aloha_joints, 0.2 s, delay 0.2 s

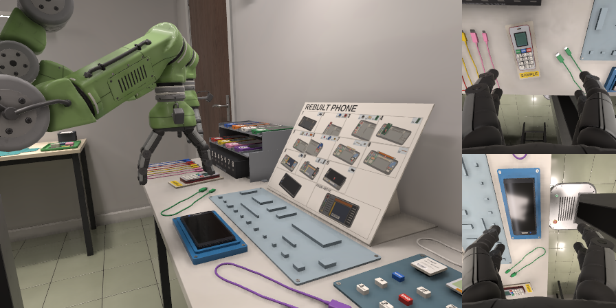R joints -29 -49 75 90 109 160 -42, 316 -68 146, -1 0 -100, -100 0 1, 126, tips 18 -71 147, 18 71 147, -18 71 147, -18 -71 147. L joints 15 -31 86 61 66 -155 141, 432 290 173, 0 0 -100, 0 -100 0, 126, tips 18 74 147, 18 -74 147, -18 -74 147, -18 74 147. Torso joints 733. Base. Camera 207 -693 303, 34 92 -19, 93 -36 -5
[0.255, -0.541, 1.494, 1.061, 1.150, -2.703, 2.466, 1.00, 0.018, 0.074, 0.147, 0.018, -0.074, 0.147, -0.018, -0.074, 0.147, -0.018, 0.074, 0.147, -0.502, -0.849, 1.310, 1.575, 1.907, 2.797, -0.737, 1.00, 0.018, -0.071, 0.147, 0.018, 0.071, 0.147, -0.018, 0.071, 0.147, -0.018, -0.071, 0.147, 0.733, 0.000, 0.000, 0.000]

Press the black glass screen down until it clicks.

[0.255, -0.541, 1.493, 1.062, 1.149, -2.702, 2.465, 1.00, 0.018, 0.074, 0.147, 0.018, -0.074, 0.147, -0.018, -0.074, 0.147, -0.018, 0.074, 0.147, -0.509, -0.830, 1.275, 1.597, 1.923, 2.785, -0.717, 1.00, 0.018, -0.074, 0.147, 0.018, 0.074, 0.147, -0.018, 0.074, 0.147, -0.018, -0.074, 0.147, 0.733, 0.000, 0.000, 0.000]
